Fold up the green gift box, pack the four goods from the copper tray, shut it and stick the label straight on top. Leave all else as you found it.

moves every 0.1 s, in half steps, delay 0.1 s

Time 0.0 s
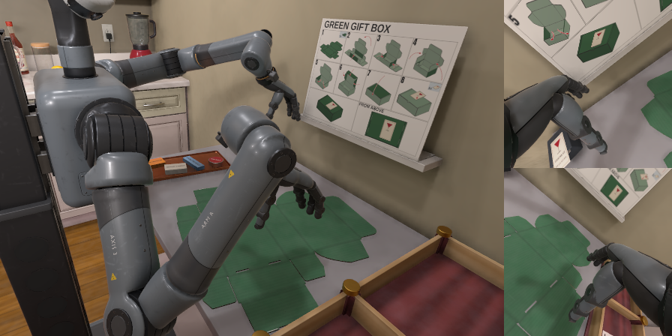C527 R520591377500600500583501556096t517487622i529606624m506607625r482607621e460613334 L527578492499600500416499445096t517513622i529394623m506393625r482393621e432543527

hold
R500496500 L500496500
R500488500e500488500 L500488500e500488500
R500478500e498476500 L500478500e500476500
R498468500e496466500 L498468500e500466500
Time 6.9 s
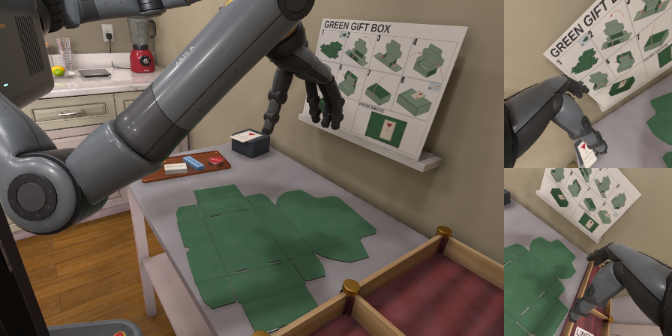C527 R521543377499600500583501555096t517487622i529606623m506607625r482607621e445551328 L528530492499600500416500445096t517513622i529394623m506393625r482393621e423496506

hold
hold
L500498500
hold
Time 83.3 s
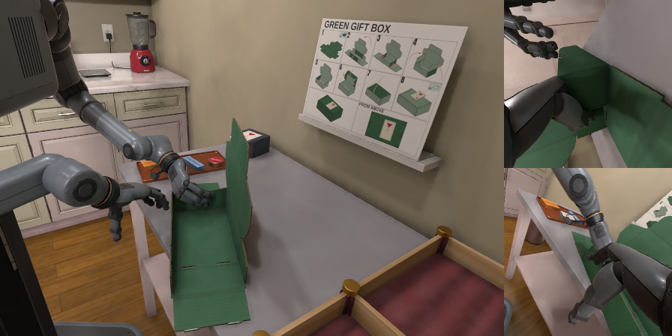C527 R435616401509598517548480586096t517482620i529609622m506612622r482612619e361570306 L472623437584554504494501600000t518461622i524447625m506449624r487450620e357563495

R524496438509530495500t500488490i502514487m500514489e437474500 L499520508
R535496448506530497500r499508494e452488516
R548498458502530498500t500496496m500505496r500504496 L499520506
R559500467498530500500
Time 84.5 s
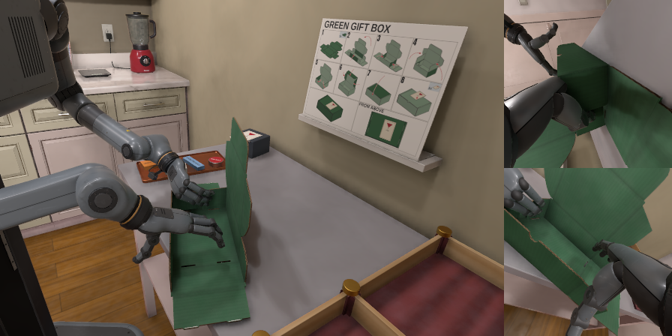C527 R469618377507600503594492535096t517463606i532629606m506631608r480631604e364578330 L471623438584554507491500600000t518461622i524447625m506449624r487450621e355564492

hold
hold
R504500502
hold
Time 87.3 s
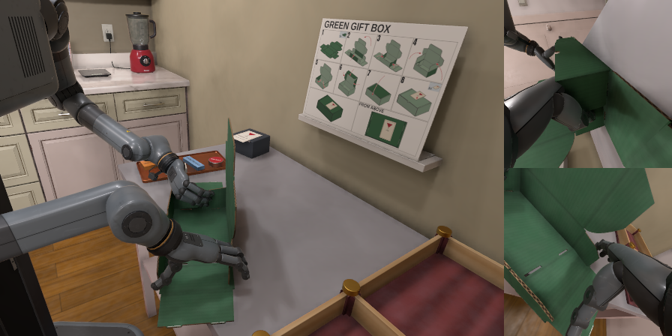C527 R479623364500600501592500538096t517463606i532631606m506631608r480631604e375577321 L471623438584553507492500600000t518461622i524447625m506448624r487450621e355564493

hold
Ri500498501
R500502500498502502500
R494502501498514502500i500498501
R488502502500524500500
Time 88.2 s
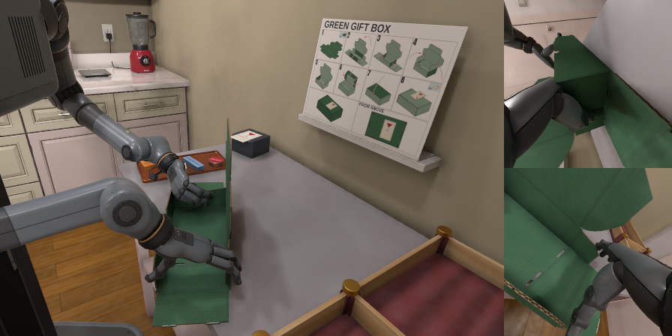C527 R475623365500600500598500517096t517463606i532630607m506631608r480631604e369579328 L471623438585553507492500600000t518461622i524447625m506448624r487450621e355564493

R498504518500516500500e503502510 L500512500
R501502508i500501500
Rt505499500
Rt506499500
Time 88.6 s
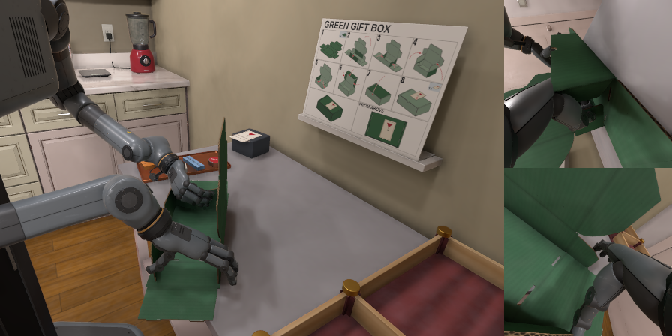C527 R474624369500600500600500505096t513464606i532630607m506631608r480631604e369579330 L472624439585552506492500600000t518461622i524447625m506449624r487450621e356564494

R501500504500502500500t507499500
R502496502500508500500e502500502
R504492500500514500500t508499500e506500501
R510494501500516500500e512502501
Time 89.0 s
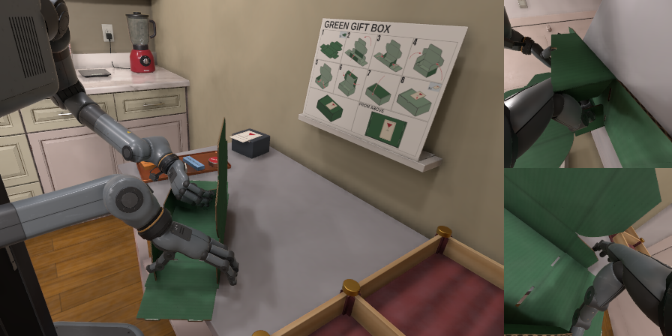C527 R474623369499600500600500503096t514463606i532630607m506631608r480631604e369579330 L472624439585552506493500600000t518461622i524447625m506449624r487450621e356563494

R514496502500516500500t507498499e518502502
R516498504500516500500t506498498e520502504
R515500506500514500500e522502505
R513500510500514500500e520502504
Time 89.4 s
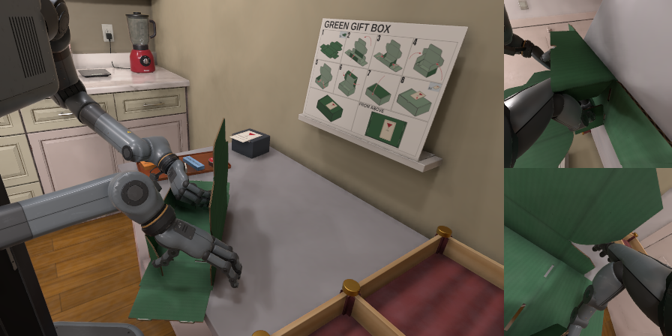C527 R477622369500600500600500491096t519464607i532630607m506631608r480631604e374579330 L471624439585552506493500600000t517461622i524447625m506448624r487449621e356563495

R509502509500514500500t502497498e517502506
R505502507e512500503
Rt499498498
R502500502
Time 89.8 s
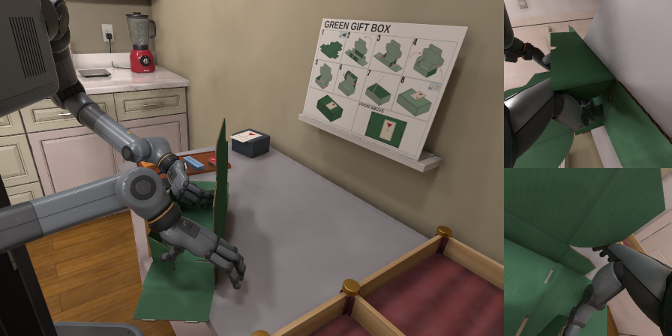C527 R479623370500600501599500483096t521462606i532630607m506631608r480631604e376580331 L472624439585552506493500600000t517461622i524447625m506448624r487449621e356564494

Rt498499499
hold
R500500502t498504502i499493505m500495504r500496504 L500512500500498498500
R498500502498502500500t498507507i499488509m500490508r501490509e503500492 L500512500501498492500
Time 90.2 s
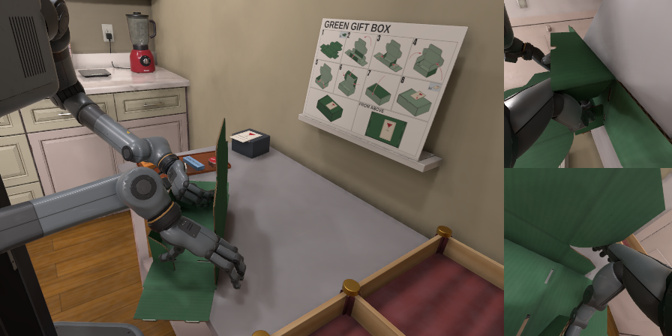C527 R479623370500600501599500483096t518463606i532630607m506631608r480631604e376579331 L472624439585552506492500600000t517461622i524447625m506448624r487450621e355564493

R496498501t499512510i498486511m500488510r501489509e503498488 L500512500499498490500
R496498500t500512508i499488509m500488509r501488509e499498492 L500514500499498492500
R494498499500502500500t501513507i499487508m500488508r501488508
R494498501i498486507m500487507r501489507
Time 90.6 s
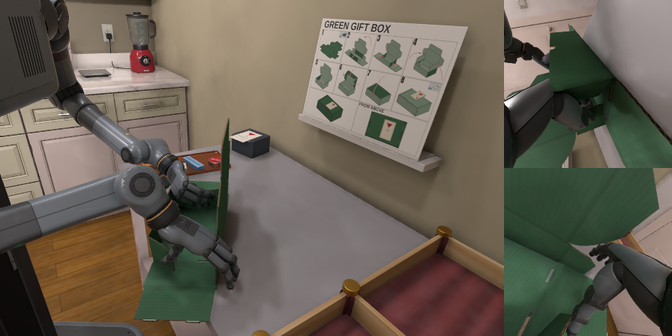C527 R478622370500600500598500483096t516473615i530616618m506619618r481619613e376579329 L472623439587548507492501600000t517461622i524447625m506448624r487449621e355564493

R496498501i499486505m500488505r501488505
R496500501500502502500i499488502m500488502r501488503
R494500501t500502501i499491500m500489500r501489501
R494500503t500504502i499490500m500488500r501489500
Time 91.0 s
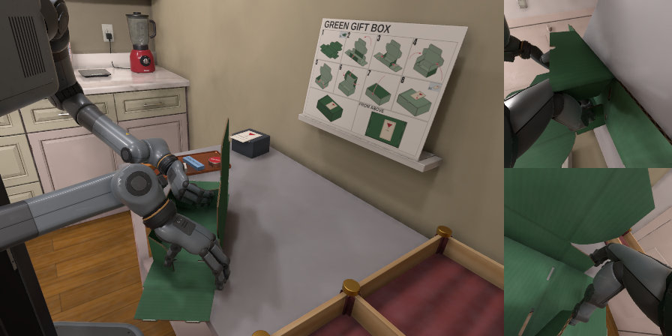C527 R476622370500600500598500481096t517484620i528599625m506604625r482604621e375579329 L472623439587549507492500600000t517461622i524447625m506448624r487449621e355564493

R494500501t500509503i499495500m500489500r501489500
R494500501500502500500t501512503i500499500m500494500r500495500
R494500501m500496500r500495500
R494500503t501510501
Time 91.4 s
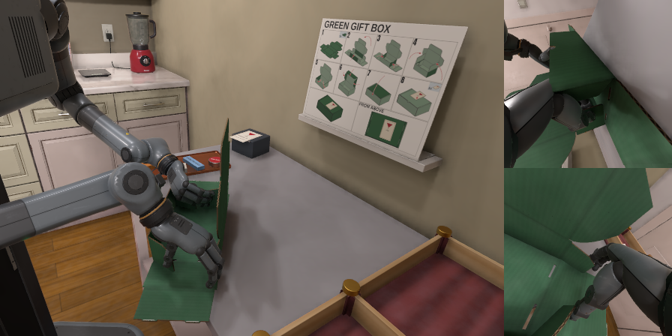C527 R474621370499600500598501481084t516491623i528592625m506591624r483592621e373579329 L472623439587549507492500600000t517461622i524447625m506448624r487449621e355564493

R494500503
R493500505500502500500t500505500e499500490 Lt504476489m500507496r500505498
R493502505t500504500e503498488
R496502503500504500500t500507501i499494501m500498500r500496500e500500496
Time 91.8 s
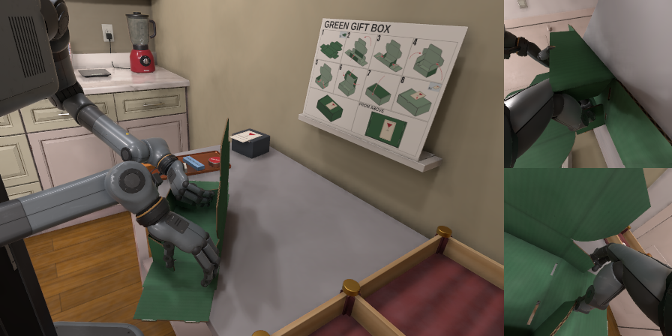C527 R473621371500600500598500480074t517501624i528594624m506589624r484589621e372579329 L472623439587549507492501600000t518461622i524447625m506448624r487449621e355564493

R495502505t501517501i499488501m500494500
R495502505500502500500t502523500i499484501m500493500
R495504505t501515499i499489500
R495504505t501509498i499490499m500493499r500496500
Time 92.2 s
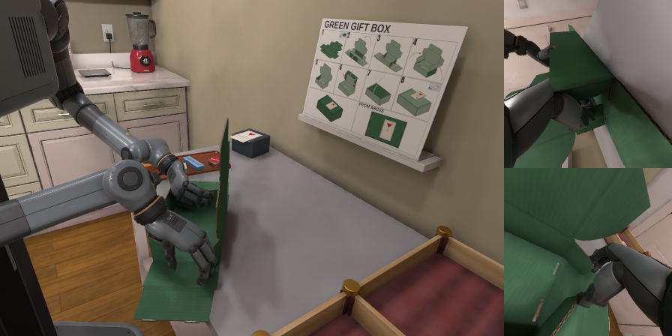C527 R471621372500600500597500478053t517516625i527586625m506584624r484586621e372579328 L472623439587549507492500600000t518461622i524447625m506448624r487449621e355564493

R495504505t500504498i499490498m500489499r501490500
R495502507t500499499i499493499r501486500
R497502508498498500500t500497500m500494500r501488500
R497502508i500497501m500497501r501491500 L500514502501498494500
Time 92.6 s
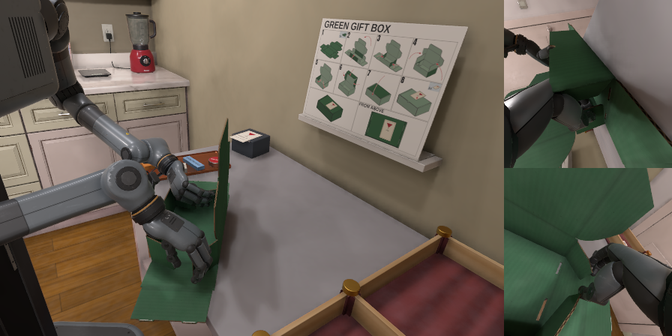C527 R470622373500600500597500478031t517526622i526575624m506573623r485574621e371579329 L472623439587549506492500600000t518461622i524448625m506448624r487449621e355564493

R497500510500496500500t500496501m500498501
R495500509500494500500r500497500
R495500509500494500500m500498500r500497500 Lr500506497
R497500510500494500500
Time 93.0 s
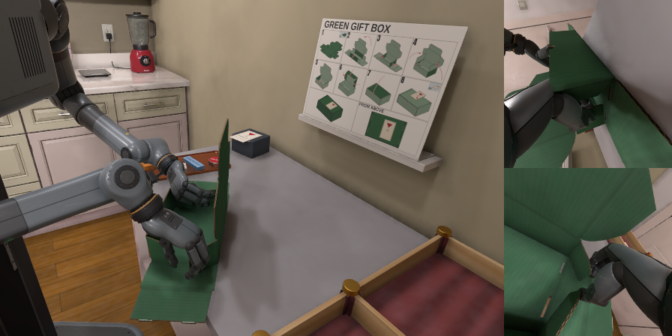C527 R469622374500600500598500480034t516522623i526574625m506570624r486568621e371579329 L472623439587549506493500600000t518461622i524448625m506448624r487449621e355564493

R499500508500494500500
R500500504t501499500
hold
hold
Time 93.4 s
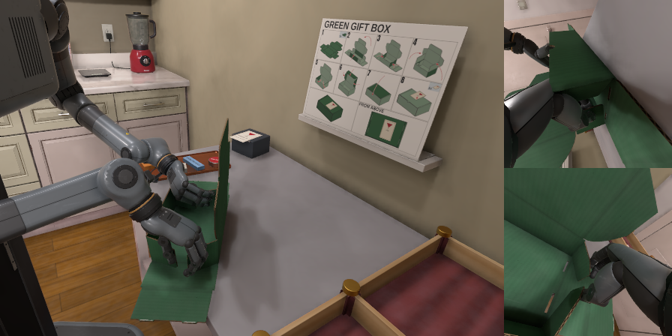C527 R468622376500600500599500484034t516521623i526573625m506569624r486565621e370579328 L472623439587549507492500600000t518461622i524448625m506448624r487449621e355564493

R498502516500496502500
R496502530500494502500t500496501i500503500m500504501r500505501
R498502536500494500500t500488501i501511500m500514501r499513501
R497502538500494500500t500482501i502518500m500516501r498520501
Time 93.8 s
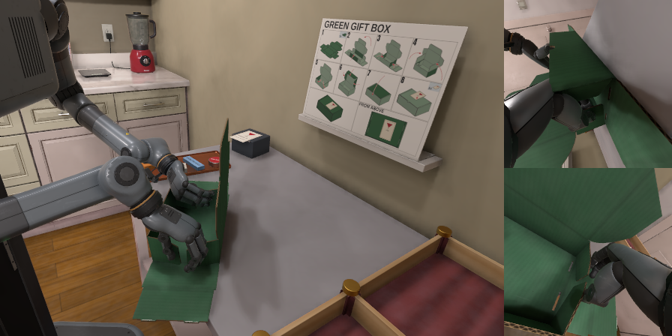C527 R467622379500600500599500487037t516519624i526575625m506571625r486568621e371579329 L472623439587549507492500600000t518461622i524448625m506448624r487450621e355564493

R497502540500496500500t501483499i502517499m500519499r498522499e522502501
R499500544500498500500t501486499i501513499m500513499e533500494
R501500544t502490498i501509498r499508499e530500506
R501500544t502492499i501506499e531502510
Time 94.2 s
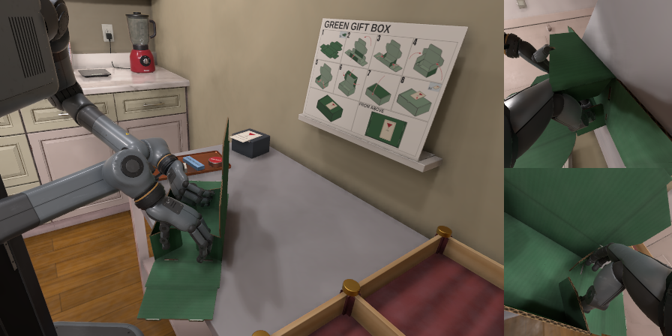C527 R467622388500600500599500490075t516501624i528594625m506592625r483591621e375579330 L472623439587549507492500600000t518461622i524447625m506448624r487450621e355564493

R500500546i500503500e538502505
R502502547t501497500i500501500r500501500e542498503
R503500545t501499500i500499500e544496505
R501496538t500505501i500497501m500499500e540496505
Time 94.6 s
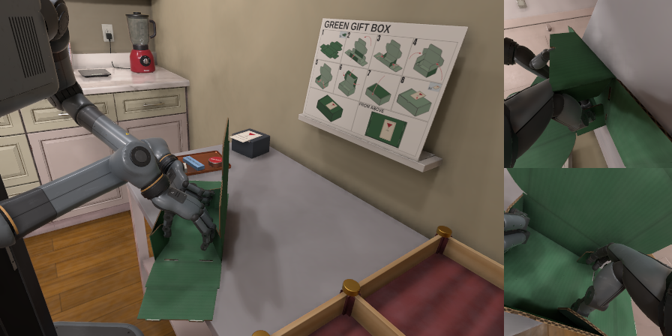C527 R467622398500600500599500490083t517496623i528597624m506593624r483593621e383579331 L472623439587549507492500600000t518461622i524447625m506448624r487450621e354564492

R502478516t500511501i500494501m500498500e522498499
R501456494t500514501i499493501m500497500e507498493
R500444482
R500448480500496500500t500503500m500499500
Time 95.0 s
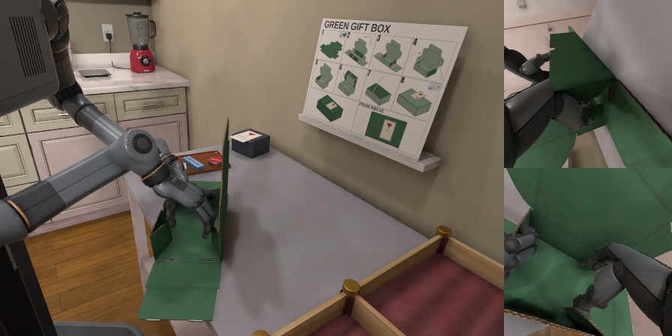C527 R467615400500600500599500490066t517508624i527590625m506591624r483593621e389579331 L472623439587549507492500600000t518461622i524447625m506448624r487450621e354564492

R501468474502484498500t499492499i500503499m500502500r500499500
R502488466505472495500i500504499m500503500r500500499
R499496462507466493500r500501500
R497496461507466493500m500501500r500501500
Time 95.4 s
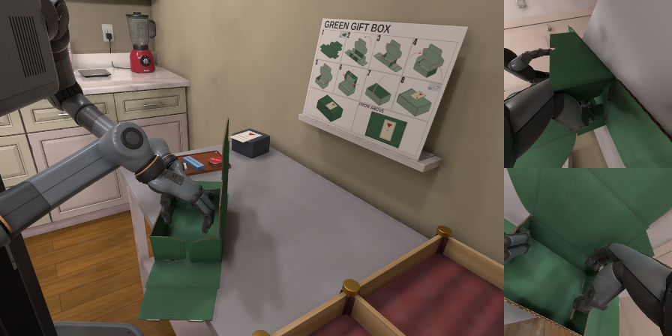C527 R467609394503600503600497505073t517503623i528592624m506592624r483593621e387577323 L472623439587549507492500600000t518461622i524447625m506448624r487450621e354564492

R499496462507466493500
R496498463507466493500
R497496461507466491500e490458420
R495498461507466493500e494450421
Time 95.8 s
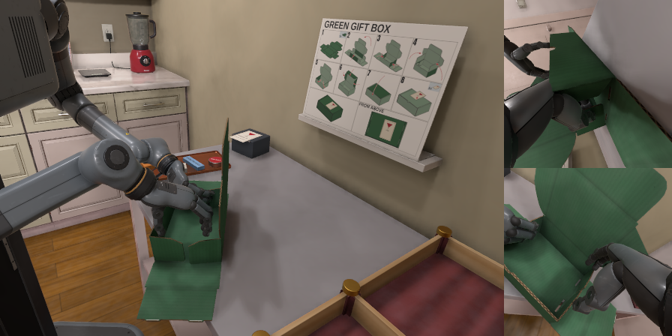C527 R466608386507599509595490530075t516501623i528593624m506593624r483594621e383571306 L472623439587549507492500600000t518461622i524447625m506448624r487450621e354564492

R497498461507466493500e497444425
R496498463507466493500
R499500462507466493500
R499500462507466493500
